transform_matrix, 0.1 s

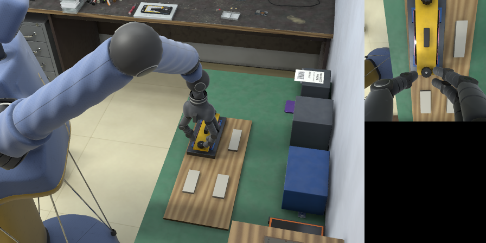R 655 -26 910, 0 1 -100, 92 -38 0, 33, tips 0 -28 176, 15 27 178, -15 27 178. Camera 577 -1273 2140, 1 74 -68, 100 -6 -5
matrix: 0.383 0.924 0.001 0.655 0.924 -0.383 0.010 -0.026 0.009 -0.003 -1.000 0.910; gripper: 0.033; thumb: 0.000 -0.028 0.176; index: 0.015 0.027 0.178; middle: -0.015 0.027 0.178

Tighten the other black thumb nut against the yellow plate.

matrix: 0.379 0.925 0.000 0.656 0.925 -0.379 0.010 -0.026 0.009 -0.004 -1.000 0.899; thumb: 0.000 -0.029 0.176
